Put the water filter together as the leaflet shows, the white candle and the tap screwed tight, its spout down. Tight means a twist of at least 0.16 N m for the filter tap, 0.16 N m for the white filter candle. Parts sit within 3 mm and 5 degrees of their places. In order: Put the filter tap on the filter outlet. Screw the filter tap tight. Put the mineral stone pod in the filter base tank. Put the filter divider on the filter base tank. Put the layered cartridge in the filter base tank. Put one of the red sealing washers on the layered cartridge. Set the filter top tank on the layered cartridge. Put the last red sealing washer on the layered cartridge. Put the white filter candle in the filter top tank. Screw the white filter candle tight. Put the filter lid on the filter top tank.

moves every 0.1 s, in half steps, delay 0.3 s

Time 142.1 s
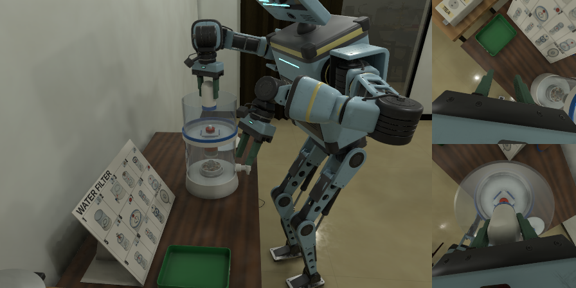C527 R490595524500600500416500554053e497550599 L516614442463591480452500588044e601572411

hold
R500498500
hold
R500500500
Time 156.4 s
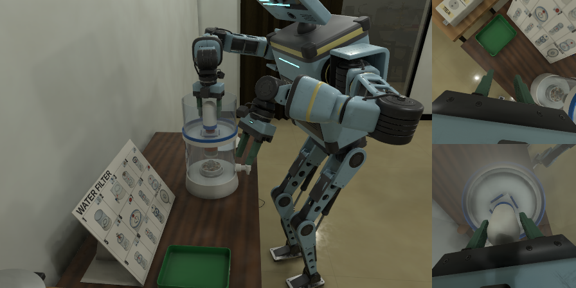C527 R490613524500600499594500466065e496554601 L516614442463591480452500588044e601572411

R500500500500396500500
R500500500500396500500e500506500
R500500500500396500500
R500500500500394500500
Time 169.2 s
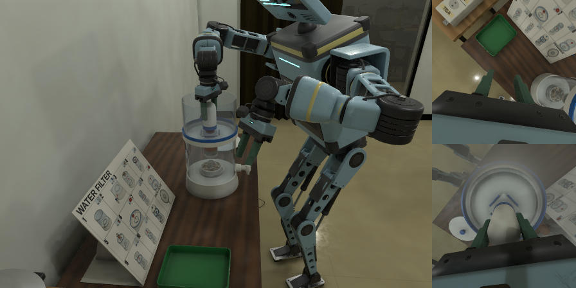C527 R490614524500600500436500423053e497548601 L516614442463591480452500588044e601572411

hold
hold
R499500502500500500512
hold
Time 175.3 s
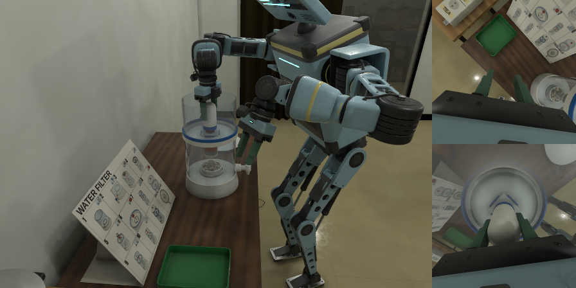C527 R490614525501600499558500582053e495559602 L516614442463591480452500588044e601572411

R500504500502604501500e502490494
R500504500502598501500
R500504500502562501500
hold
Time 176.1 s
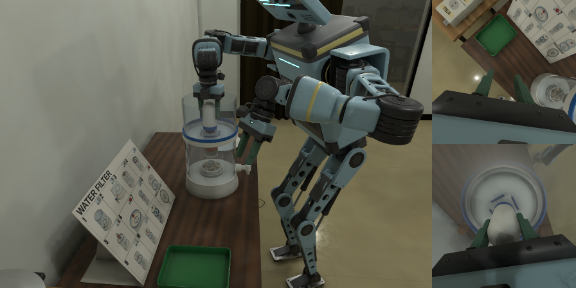C527 R490614524500600499593500464053e495556602 L516614442463591480452500588044e601572411

hold
hold
hold
hold
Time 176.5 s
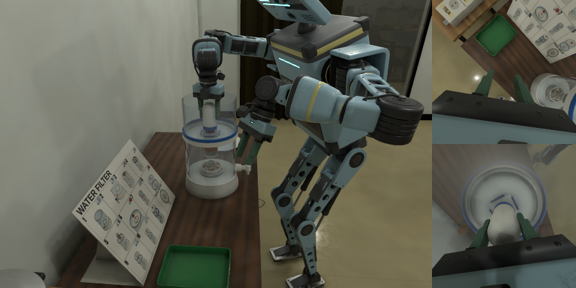C527 R490614524500600499593500463062e495556602 L516614442463591480452500588044e601572411

hold
R498474499
R498446499e506468500
R500424500e510454502
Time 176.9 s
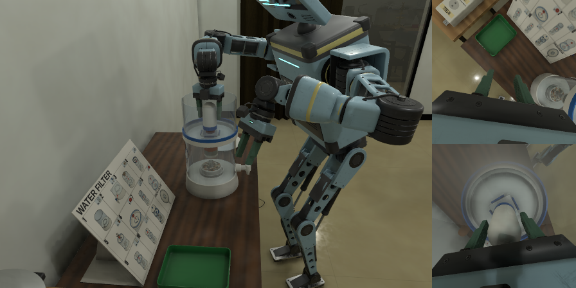C527 R490614525500600500593500463068e495556601 L516614442463591480452500588044e601572411

R502416501
R500424500
R500444500500494500500
R501470498500462500500
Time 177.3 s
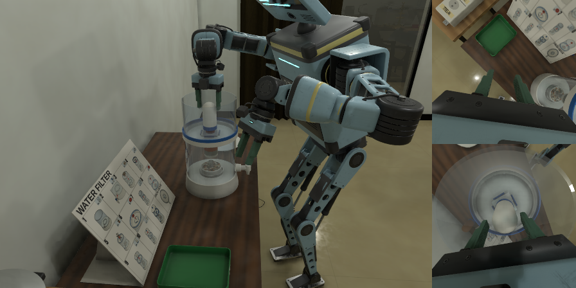C527 R490602525500600500593500463068e496550601 L516614442463591480452500588044e601572411

R500490500500426500500e500502496
R500500500500410500500e497510497
R500500500500406500500
R500502500500406500500e497510497
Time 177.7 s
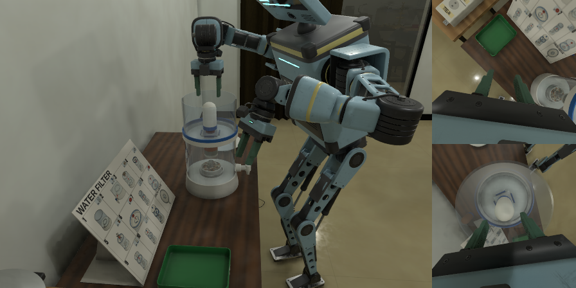C527 R490592524500600500598500481068e498545601 L516614442463591480452500588044e601572411

R500500500500406500500
R500500500500406500500
R500502500500406500500
R500500500500406500500e498508499
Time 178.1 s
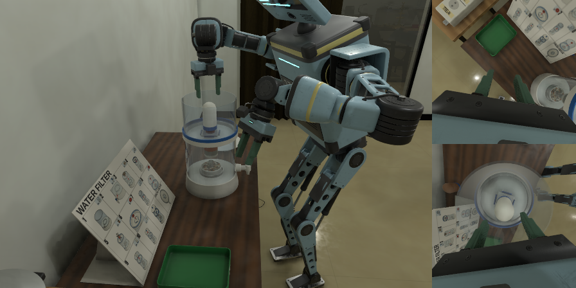C527 R490592525500600500587500549068e497548601 L516614442463591480452500588044e601572411

R501500498500406500500
R501500498500406500500
R500500504500414500500e497508501
R504490527501446503500
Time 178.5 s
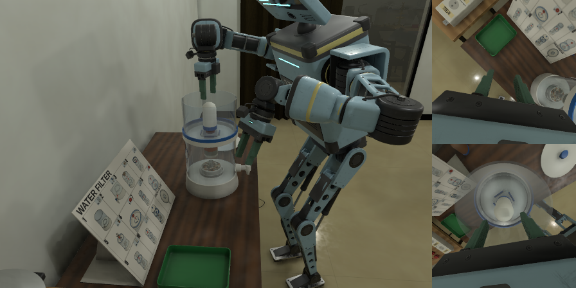C527 R490592525500600500535500594068e496550600 L516614442463591480452500588044e601572411

R510482556500482504500
R514478583500500506500
R518480600500506506500e499484594
R520486605501506507500
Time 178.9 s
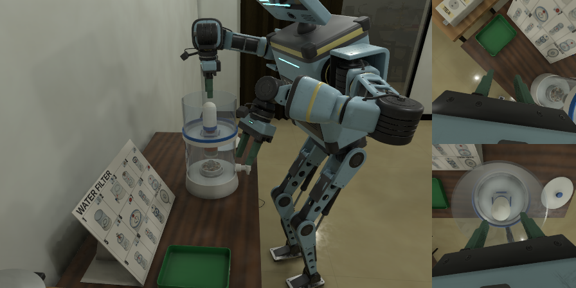C527 R490591527499600500487500599068e496551602 L516614442463591480452500588044e601572411

R519494607501504507500
R519498607500504506500
R519502607500506506500
R517514602501506507500e527510595
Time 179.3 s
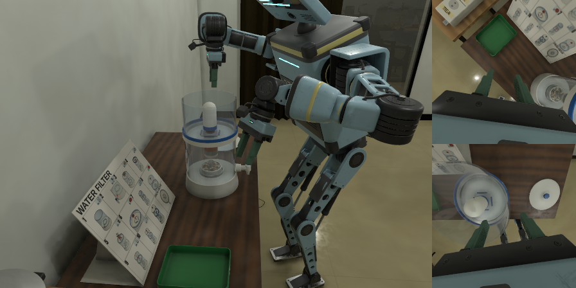C527 R494587546494600500488499599068e495549622 L516614442463591480452500588044e601572411

R515530590501504507500e530516592
R514550579501504507500
R512570567500504506500
R507584557500504506500
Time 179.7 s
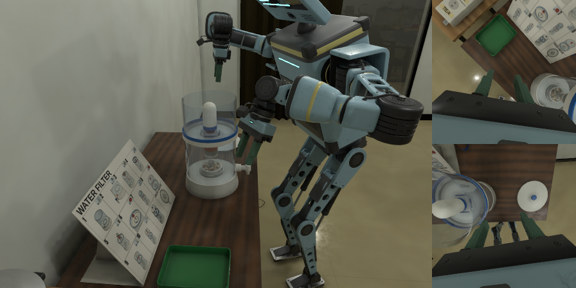C527 R498589571487599500492499600068e500551644 L516614442463591480452500588044e601572411

R501592552500504506500
R487596544499504508500
R475596540501504509497e528544542
R474598539501504509500e529540540
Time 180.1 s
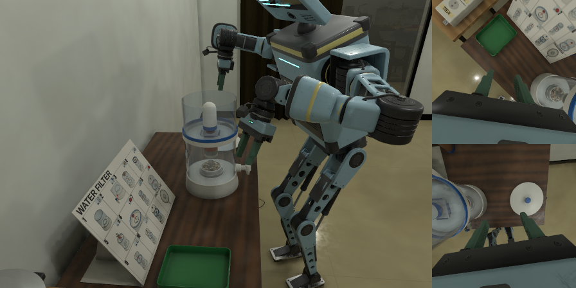C527 R500605585481598500495499600068e506560660 L516614442463591480452500588044e601572411

R477598540499504508500
R487598544500504506500
R495596545499504508500
R504596549499504508500
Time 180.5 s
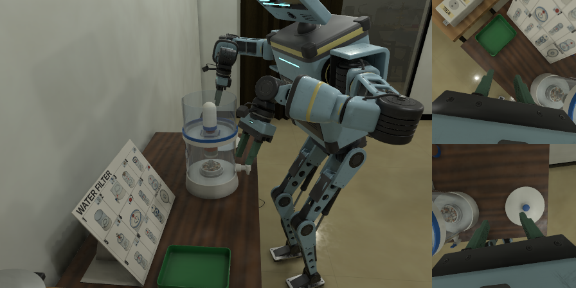C527 R495626594476597501498499600065e512570670 L516614442463591480452500588044e601572411

R512594550499502508500
R524588553499502508500
R535582553499504508500
R544574552500504506500
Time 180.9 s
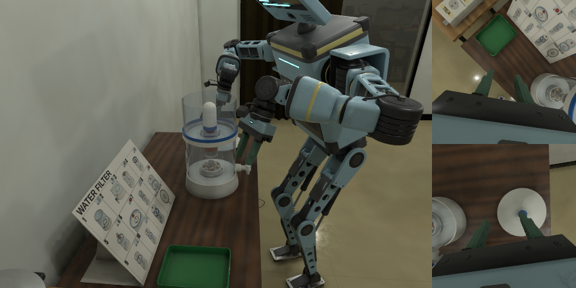C527 R495647605471596501501499600065e521579678 L516614442463591480452500588044e601572411

R544568546500502506500
R525560529499502504500
R501552513499502502500e496512494
R494532504
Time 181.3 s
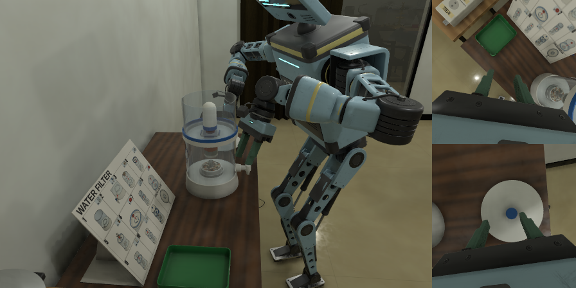C527 R501662614466594502503499600065e531583685 L516614442463591480452500588044e601572411

hold
hold
hold
R489520500
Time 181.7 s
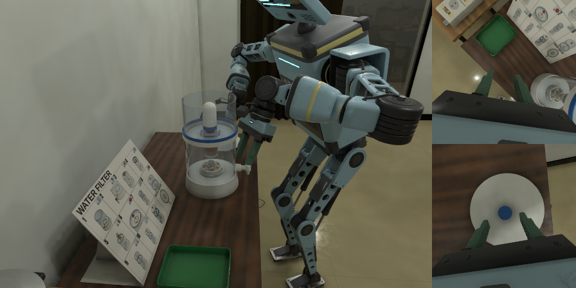C527 R503673619464593502504500600065e532586685 L516614442463591480452500588044e601572411

R480542501
R480550503
R481544503
R488526502
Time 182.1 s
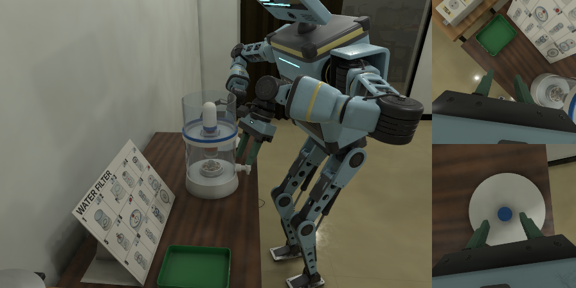C527 R502676619464593502504500600065e532586685 L516614442463591480452500588044e601572411

hold
hold
R500500500500500500460
R500500500500500500460
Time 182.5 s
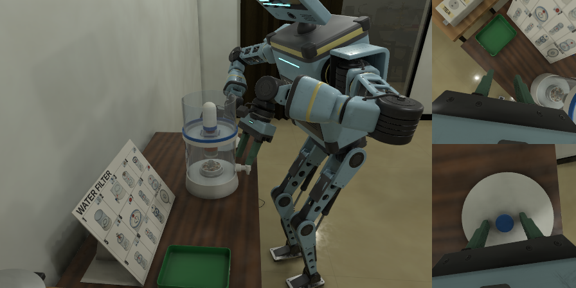C527 R499684619464593502504500600065e529590682 L516614442463591480452500588044e601572411

R500500500500500500460
R501500498500500500460
R500500500500500500490
R500500500500500500490
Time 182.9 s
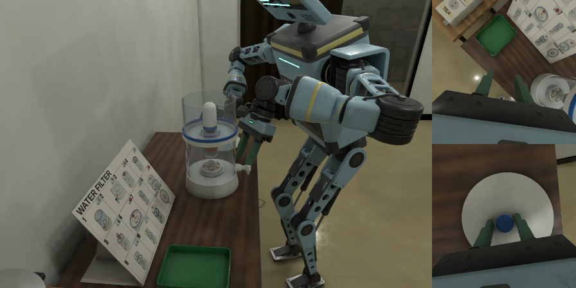C527 R499684619464593502504500600038e529590682 L516614442463591480452500588044e601572411

R500500500500500500490
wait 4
R499470497500494500500
R495436496500490500500
R486410488500486500500
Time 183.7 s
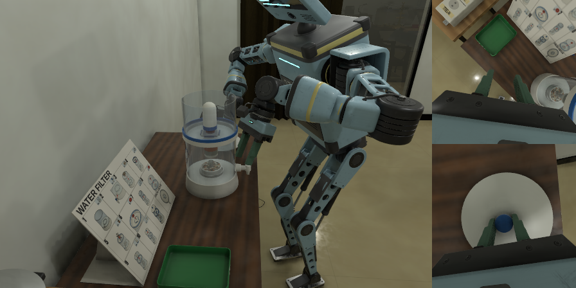C527 R499684619464593502504500600035e529590682 L516614442463591480452500588044e601572411

R480398481501482498500
R473392476501482498500
R471392475501482498500
R470394477500482500500
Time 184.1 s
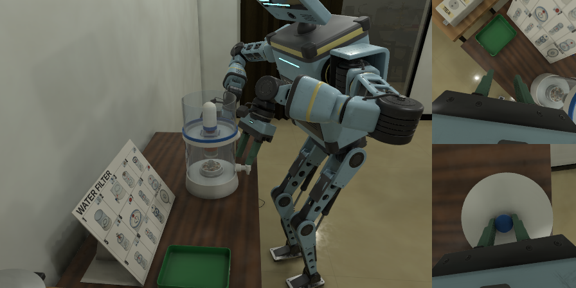C527 R498672618464593499497500600035e532585685 L516614442463591480452500588044e601572411

R470394477500484500500e494464500
R473394476500484500500
R477392476501484498500
R489392478501484498500
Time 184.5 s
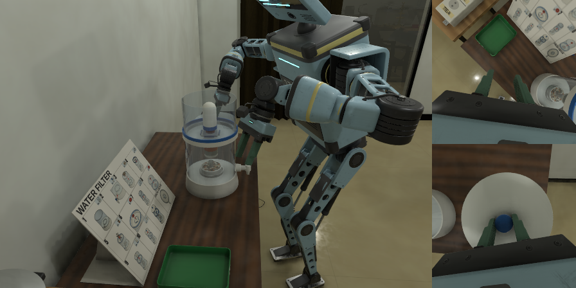C527 R491646612466594494482499598035e533577687 L516614442463591480452500588044e601572411

R497388480500486500500
R508390480500486500500
R515392478500484500500
R524392477501484498500e485460490
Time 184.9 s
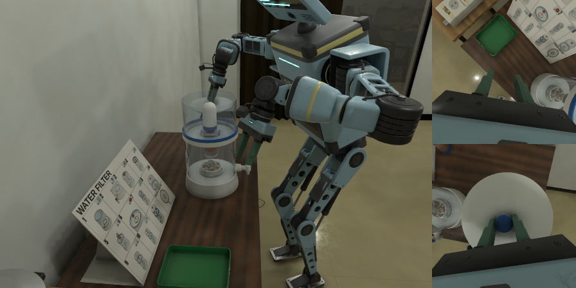C527 R488622608468594491470499596035e531570686 L516614442463591480452500588044e601572411

R532394479501484498500e484458485
R530394480500484500500e483458483
R523398475498482499500e480460475
R511422452499482497500e463458457
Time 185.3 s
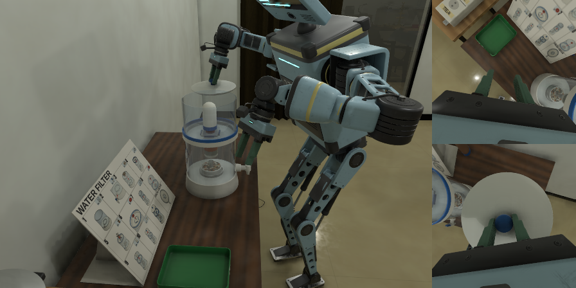C527 R492599603470594487459499591035e528563684 L516614442463591480452500588044e601572411

R501448429500484500500
R492476406500484500500
R488492392499482502500
R488500385499482502500e439474406
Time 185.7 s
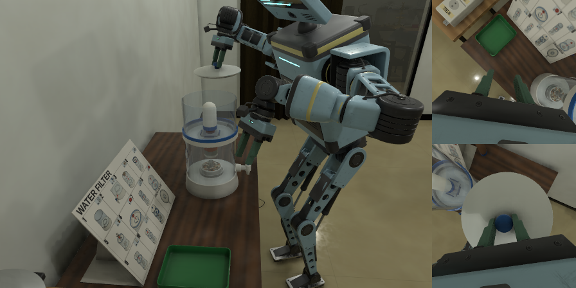C527 R497581597472595483449500586035e523554678 L516614442463591479452500588044e601571411

R488500385497482501500e447476406
R488498385497484501500e454482406
R487500387497484503500e460486402
R487504387499482504500e467492400
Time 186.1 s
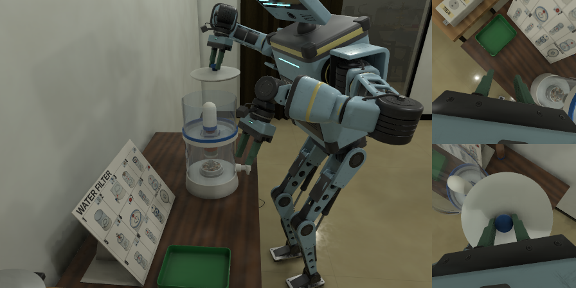C527 R495578575474595480438499578035e509548660 L516614442463591479452500588044e601572411

R487506387499482502500e474494399
R487510387497482501500e481498404
R488514392497484503500
R489514409497486503500
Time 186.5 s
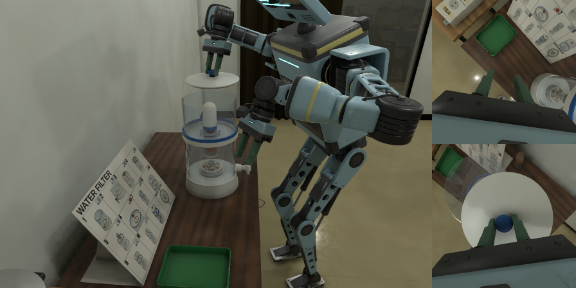C527 R492578550476594476428499569035e500545638 L516614442463591479452500588044e601572411

R491512432497490503500
R493506465
R497502490499498502500
hold
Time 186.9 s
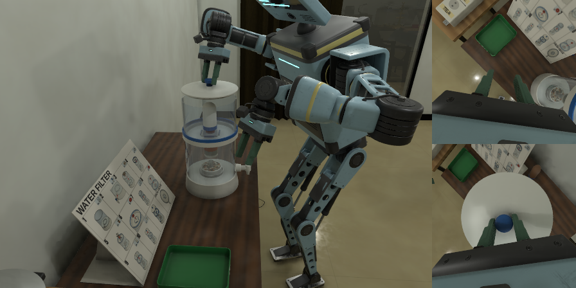C527 R490581526479594472420499559035e496545618 L516614442463591480452500588044e601572411

hold
R499510502501500496500
R499520502
R499522502
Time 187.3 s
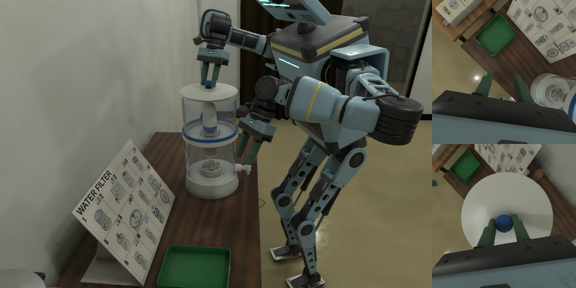C527 R490582523478593471419499558035e496546614 L516614442463591480452500588044e601572411

R501516503501500498500
R501516503
R500516500
R500510500
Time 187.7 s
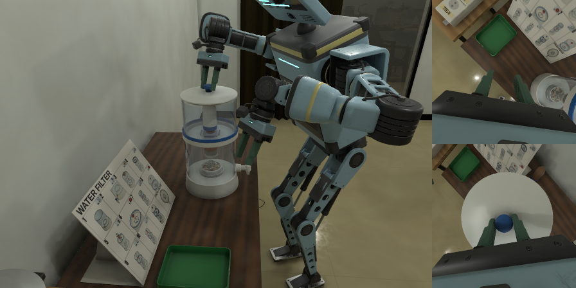C527 R489585523480594472419500558035e496548614 L516614442463591480452500588044e601572411

hold
hold
hold
hold
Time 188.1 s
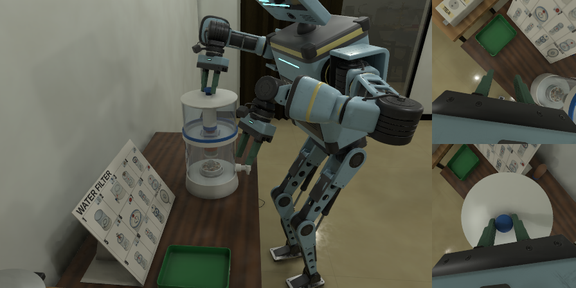C527 R489588524481594472419500558035e495550615 L516614442463591480452500588044e601572411

R500500500500500500515
hold
hold
hold
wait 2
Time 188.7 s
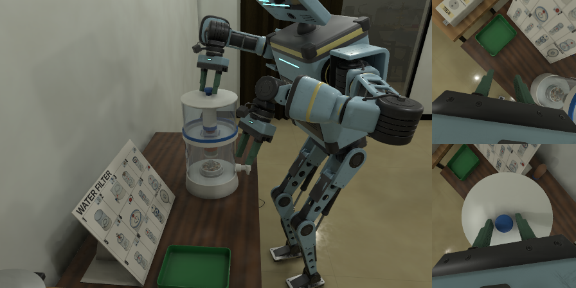C527 R489588524481594472419500558050e495550615 L516614442463591480452500588044e601572411

R497480503500502500500
R492460510500504500500e507474509
R479456530499508502500
R462468552500514500500
R450480566500518500500
R444486575500522500500
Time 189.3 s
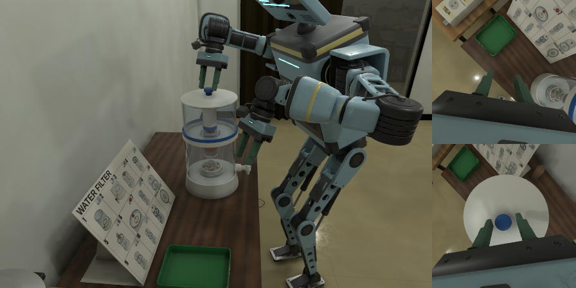C527 R489584525480594473419500559050e496547615 L516614442463591480452500588044e601572411

R443488578500522500500
R443490578500522500500e510498556
R443490576500522500500e513498555
R447490573500522500500e512498546
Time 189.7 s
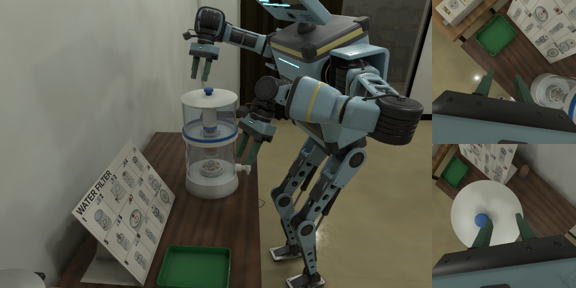C527 R479579538477594475428500569050e497546626 L516614442463591480452500588044e601572411

R456492560502518501500
R467496545502512501500
R482494523500506500500
hold
